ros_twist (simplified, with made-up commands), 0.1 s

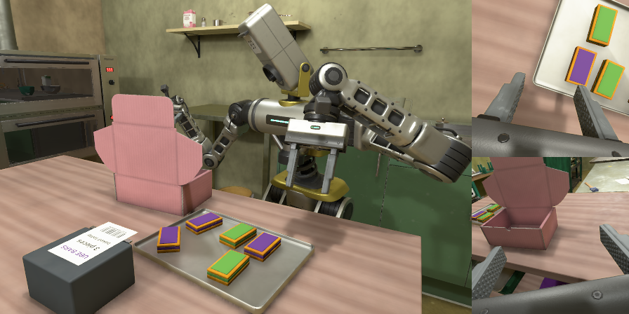R 322 -387 1027, 78 61 -15, 62 -78 7, 110. L 443 310 992, 40 10 -91, 27 -96 1, 58. Base. Camera 947 601 1201, -70 -67 -27, -69 72 1

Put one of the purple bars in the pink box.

right_twist: {linear: {x: 0.000, y: 0.000, z: 0.000}, angular: {x: 0.00, y: 0.00, z: 0.00}}
right_gripper: {position: 0.110}
left_twist: {linear: {x: 0.000, y: 0.000, z: 0.000}, angular: {x: 0.00, y: 0.00, z: 0.00}}
left_gripper: {position: 0.058}
cmd_vel: {linear: {x: 0.062, y: -0.003}, angular: {z: -0.35}}
